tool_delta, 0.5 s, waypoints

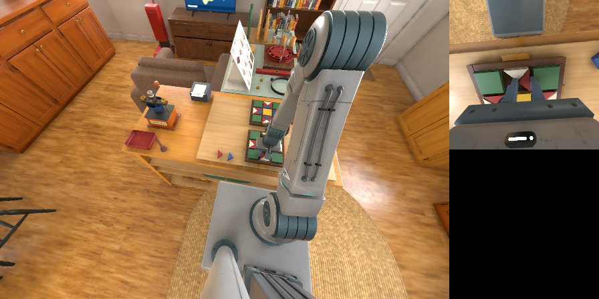R 203 707 361, -1 100 1, -99 -1 17, 26. Base. Camera 757, 0 88 48, 100 0 0

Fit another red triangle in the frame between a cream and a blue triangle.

R500500500500500500515 B500500500
